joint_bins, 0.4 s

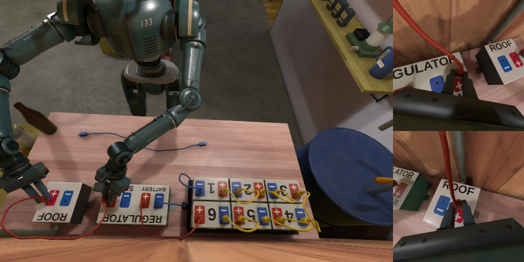R joints 80 46 -98 67 99 -34 -14, 667 -287 132, 56 32 -76, 49 -87 0, 17. L joints 67 2 -72 53 47 -52 23, 669 -58 134, 56 -33 -76, -51 -86 0, 17. Torso joints 483. Base. Camera 768 226 836, -49 5 -87, -1 100 6

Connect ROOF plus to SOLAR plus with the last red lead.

125 127 129 126 129 130 126 0 126 127 128 124 127 131 126 1 128 128 128 128
